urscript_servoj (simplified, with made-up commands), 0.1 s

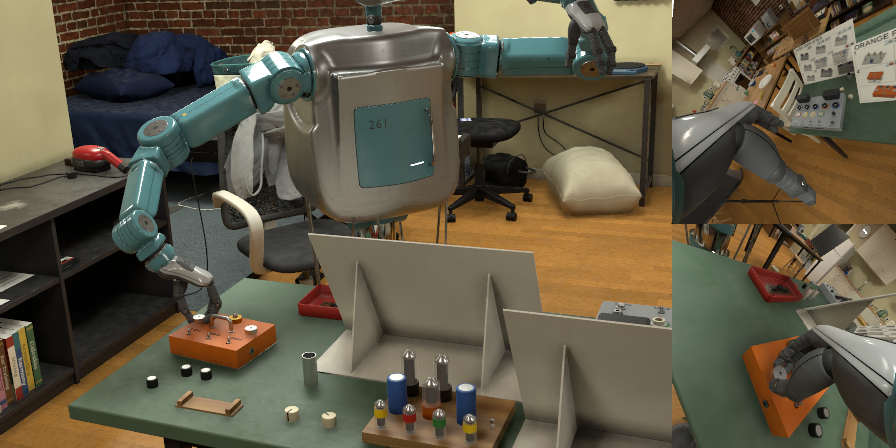R joints -18 68 4 69 116 -71 -105, 277 -547 61, -1 -1 -100, 39 92 -1, 17, tips 15 31 124, 24 63 125, 6 63 125. L joints 82 58 -28 119 76 -115 45, 415 315 492, 0 0 -100, -100 0 0, 96, tips 15 12 123, 21 -106 124, 4 -106 125. Torso joints 388. Base. Camera 1996 -953 807, -88 37 -31, 41 91 -6
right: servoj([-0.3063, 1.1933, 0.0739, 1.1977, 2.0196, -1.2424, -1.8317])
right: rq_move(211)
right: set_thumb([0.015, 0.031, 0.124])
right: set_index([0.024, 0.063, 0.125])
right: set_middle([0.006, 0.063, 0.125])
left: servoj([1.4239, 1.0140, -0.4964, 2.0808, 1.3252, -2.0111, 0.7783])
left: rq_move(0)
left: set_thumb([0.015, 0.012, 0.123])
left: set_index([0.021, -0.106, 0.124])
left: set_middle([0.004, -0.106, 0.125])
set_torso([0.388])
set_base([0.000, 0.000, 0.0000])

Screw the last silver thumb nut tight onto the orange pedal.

right: servoj([-0.6483, 1.1388, 0.3614, 1.3942, 2.0133, -0.9477, -1.4785])
right: rq_move(251)
right: set_thumb([0.016, 0.042, 0.121])
right: set_index([0.023, 0.057, 0.123])
right: set_middle([0.006, 0.059, 0.123])
left: servoj([1.4262, 1.0129, -0.4972, 2.0788, 1.3243, -2.0125, 0.7769])
set_base([0.000, 0.000, 0.0002])
